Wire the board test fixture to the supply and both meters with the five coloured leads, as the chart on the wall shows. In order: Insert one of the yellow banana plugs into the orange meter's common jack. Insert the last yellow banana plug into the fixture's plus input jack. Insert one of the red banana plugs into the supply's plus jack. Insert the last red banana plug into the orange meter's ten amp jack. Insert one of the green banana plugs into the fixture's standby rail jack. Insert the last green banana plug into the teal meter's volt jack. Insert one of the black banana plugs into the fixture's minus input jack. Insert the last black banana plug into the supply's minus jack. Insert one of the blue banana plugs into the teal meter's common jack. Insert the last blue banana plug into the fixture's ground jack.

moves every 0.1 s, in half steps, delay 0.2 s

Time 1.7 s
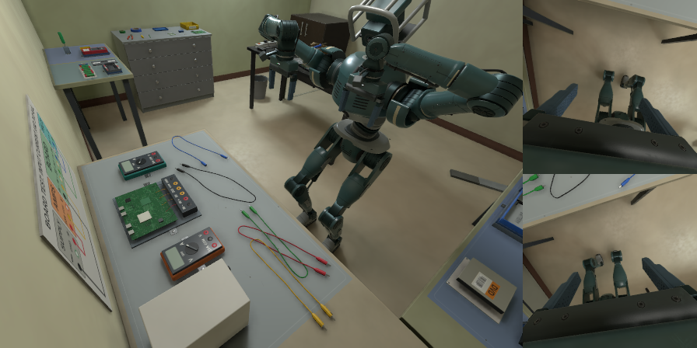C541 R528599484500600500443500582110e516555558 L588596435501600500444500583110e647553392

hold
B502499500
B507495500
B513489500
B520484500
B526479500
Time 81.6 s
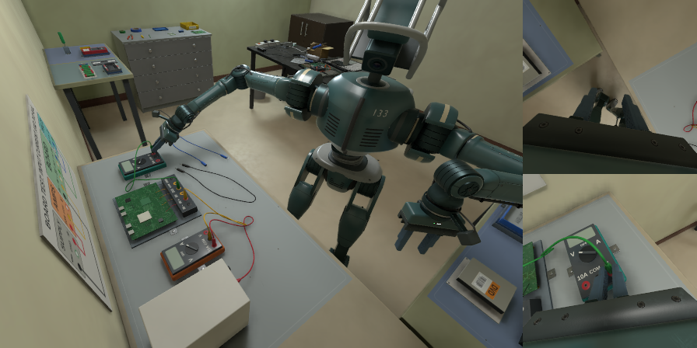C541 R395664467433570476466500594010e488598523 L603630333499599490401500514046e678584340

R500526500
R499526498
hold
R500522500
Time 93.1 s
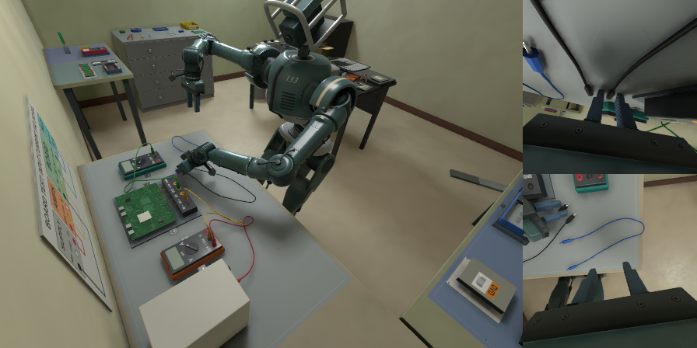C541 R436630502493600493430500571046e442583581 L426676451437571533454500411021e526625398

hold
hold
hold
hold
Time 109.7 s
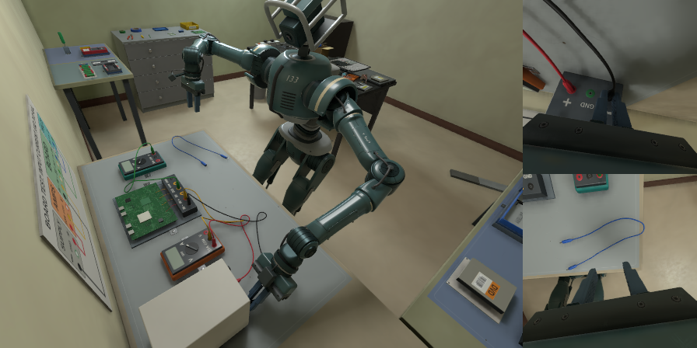C541 R436630502493600493430500571046e442583581 L504668313443572459559500419010e595609376

hold
hold
L488502492
L492502497
L497502499
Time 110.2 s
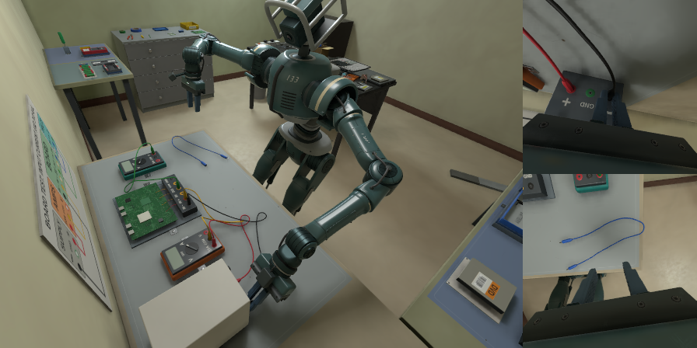C541 R436630502493599493430500571046e442583581 L503668312444572459559500419010e593609376

L499502503
L499500503
L499500503
hold
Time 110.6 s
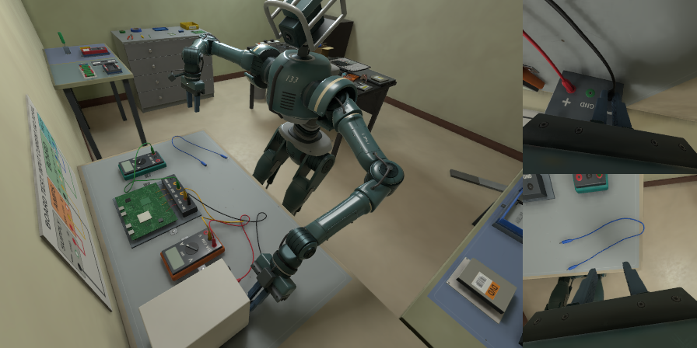C541 R436630502493600493430500571046e442583581 L503668312443571459559500419010e594609376

hold
R508508494498508494500 L498500501500502500510
R519518488495520487500 L498500501500500500508
R535532479491536478500 L497500499500500500500
R548542469487548469500 L500500500
R554548464488556462500 L509492505
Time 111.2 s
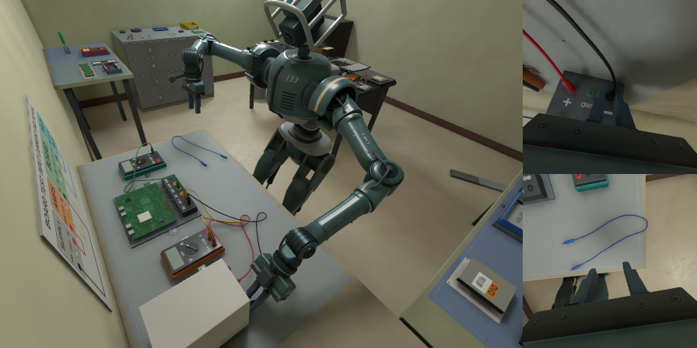C541 R438632501497600492435504576046e441583580 L503668313443571459558500419018e594609376

R558550462490558456500 L515478511
R558550462494558455500 L521456524505498502500
R558550462498558453500 L525436539515492505528
R558548462501556452500 L517426565535482511500
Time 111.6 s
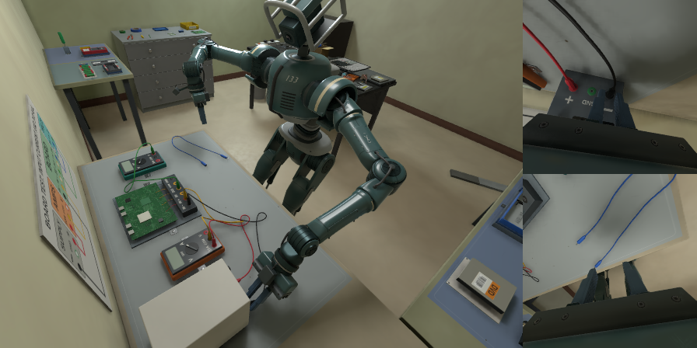C541 R449642493519596480475524594046e440588579 L504666314443571459558500419018e596607376

R558548462505554450500e493526483 L505426589555472516500
R556548463509552449500e492524482 L499428600565466516500
R555548466510548448500 L497428606571464513500
R545556472510536457500 L495428606571462509500
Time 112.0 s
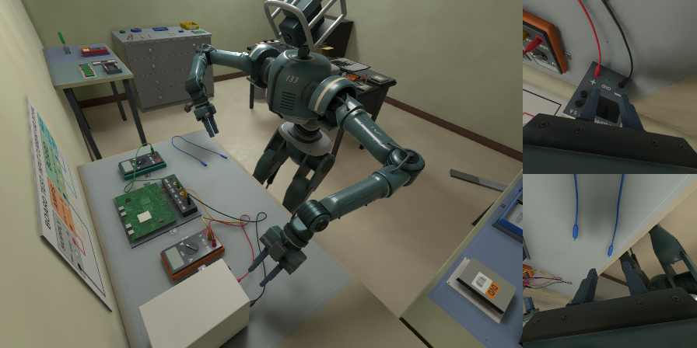C541 R462653485542585469525523594046e439594576 L508651327442575469568523430039e606599378

R531562480509524470500 L495428606571462505500
R515552489505514485500 L495428606572460500500
R506536498502506495500 L495426606572460496500
R500520500 L495426606570460492500
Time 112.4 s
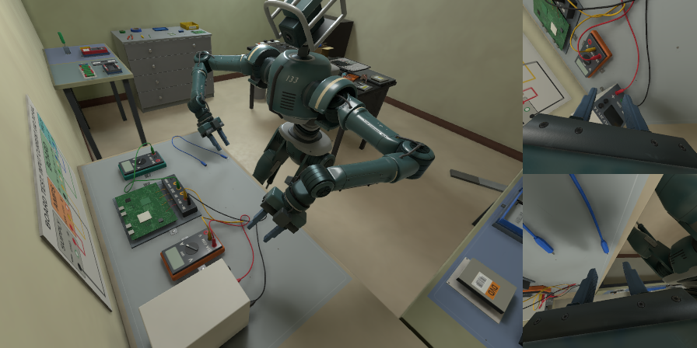C541 R472665478557572461555502584046e438602572 L508636350443582493580554473046e610594380

R500508500 L495426606570460486500
R500502500 L498426607570460481500
L499424605567460478500
L499428600561464474500
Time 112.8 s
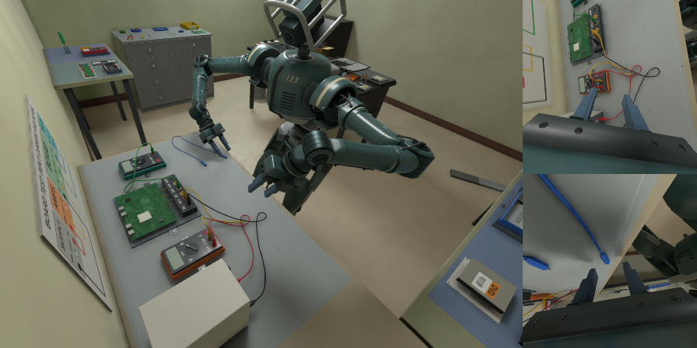C541 R473670478558571460557500582046e438605570 L507620373446582518583548527046e607594379

L499436590554468475500e463496485
L498452566542478480500e474494489
L499470539525486487500
L499488518513494495500
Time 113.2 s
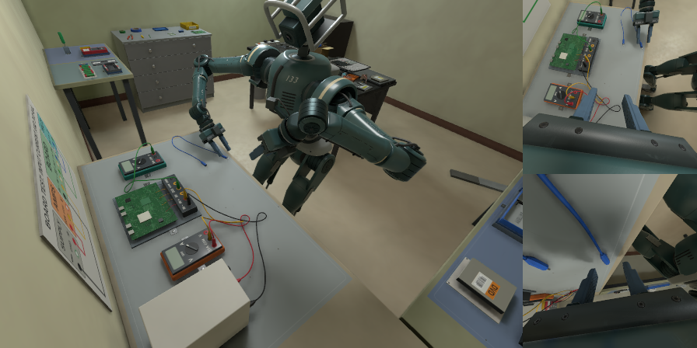C541 R473670478558571460557500582046e438605570 L507605394453579540575513565046e601594376

hold
hold
hold
R497508497497496499475
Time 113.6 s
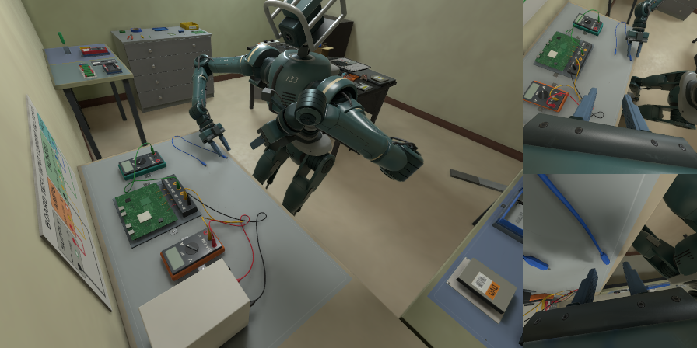C541 R473670478558571460557500582046e438605570 L507601399455576546571500570046e599593375

R494516496497494499500
R497522497500496500500
R499524498
R500518500 L500498500
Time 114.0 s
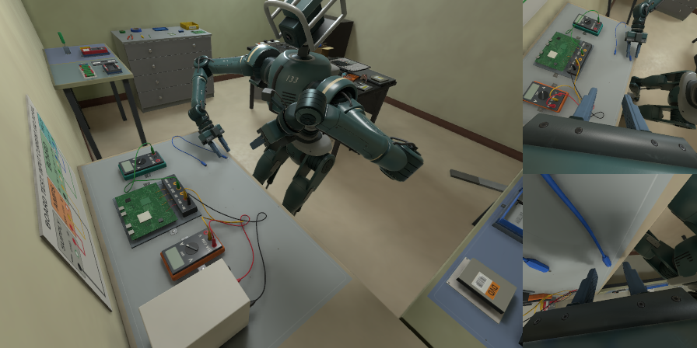C541 R472672478559570460555500583046e438606569 L507601399455576546571500570046e599593375

R500510500
R497508497500500500472
hold
hold
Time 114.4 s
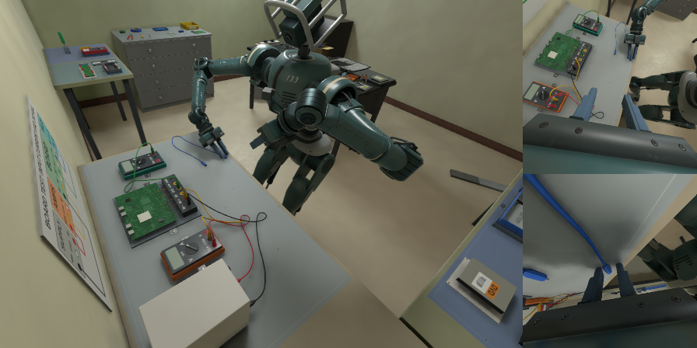C541 R472675478560570461554500584018e437607568 L507601399454576546571501570046e599593375

hold
hold
hold
R499496498
R499480498
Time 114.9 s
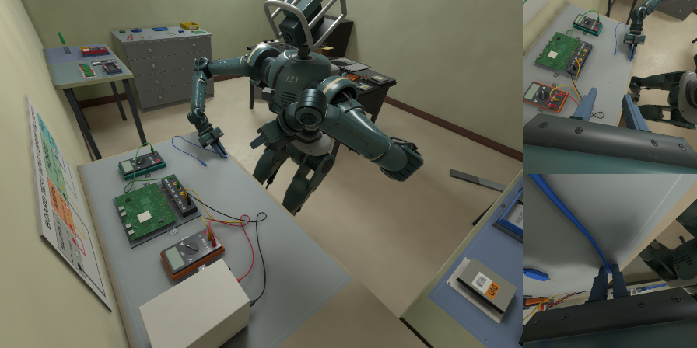C541 R472675478560570462554500584010e437608568 L507601399454576546571500570046e599593375

R492448497500500506500 L500500500
R479426496502500514500
R448424490504498531500e491442493
R416432481508494549500
